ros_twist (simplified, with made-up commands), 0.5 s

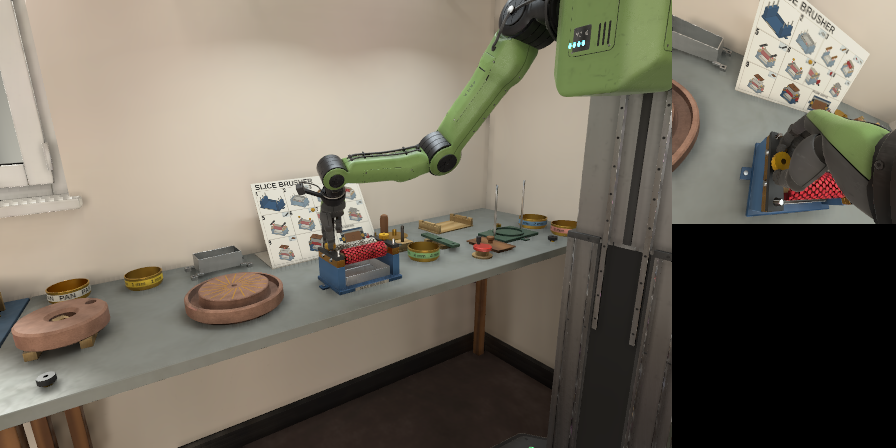R 432 -474 126, 4 12 -99, -36 -92 -12, 23, tips 14 29 124, 24 67 125, 6 67 124, -10 41 58. Base. Camera 829 452 438, -40 -88 -25, -90 42 -5

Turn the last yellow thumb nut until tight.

twist: {linear: {x: 0.000, y: 0.001, z: 0.001}, angular: {x: 0.00, y: 0.00, z: -0.04}}
gripper: {position: 0.008}
thumb: {thumb_x: -0.003, thumb_y: -0.018, thumb_z: 0.006}
index: {index_x: 0.001, index_y: 0.004, index_z: 0.002}
middle: {middle_x: 0.001, middle_y: 0.007, middle_z: 0.003}
ring: {ring_x: 0.000, ring_y: 0.003, ring_z: -0.004}
cmd_vel: {linear: {x: 0.000, y: 0.000}, angular: {z: 0.000}}
